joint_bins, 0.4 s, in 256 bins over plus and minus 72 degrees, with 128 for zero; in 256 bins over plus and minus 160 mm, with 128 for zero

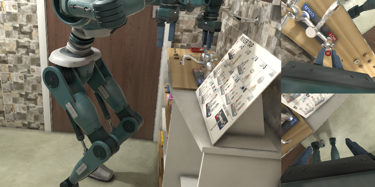R joints 91 37 -72 112 -82 107 -104, 397 -126 969, 0 0 -100, 0 -100 0, 110. L joints 85 48 -78 97 87 -98 -76, 482 233 898, 0 0 -100, -82 57 0, 24. Torso joints 303. Base. Camera 751 -1168 1204, -36 85 -38, 91 41 7

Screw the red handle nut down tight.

128 128 128 128 128 128 128 255 126 127 131 127 127 126 188 83 128 128 128 128
